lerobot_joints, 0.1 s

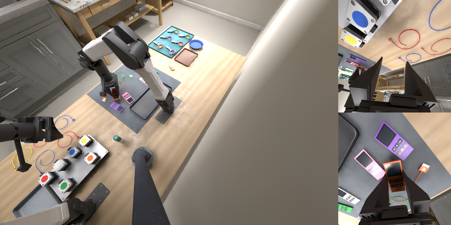R joints 15 24 94 64 87 51, 371 -172 844, -5 4 -100, 58 81 0, 39. L joints 20 3 104 53 76 -32, 367 166 911, 22 -34 -91, 82 57 -2, 60. Camera -124 -49 1423, 25 -34 -91, -81 -59 0
{"right_j1.pos": 15.0, "right_j2.pos": 23.8, "right_j3.pos": 94.2, "right_j4.pos": 64.3, "right_j5.pos": 86.8, "right_j6.pos": 50.6, "right_grip.pos": 52, "left_j1.pos": 20.4, "left_j2.pos": 3.4, "left_j3.pos": 103.7, "left_j4.pos": 53.2, "left_j5.pos": 75.9, "left_j6.pos": -32.1, "left_grip.pos": 80}

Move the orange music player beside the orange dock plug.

{"right_j1.pos": 18.8, "right_j2.pos": 26.2, "right_j3.pos": 90.7, "right_j4.pos": 64.6, "right_j5.pos": 86.4, "right_j6.pos": 62.2, "right_grip.pos": 39, "left_j1.pos": 20.4, "left_j2.pos": 3.4, "left_j3.pos": 103.7, "left_j4.pos": 53.2, "left_j5.pos": 75.9, "left_j6.pos": -32.1, "left_grip.pos": 80}
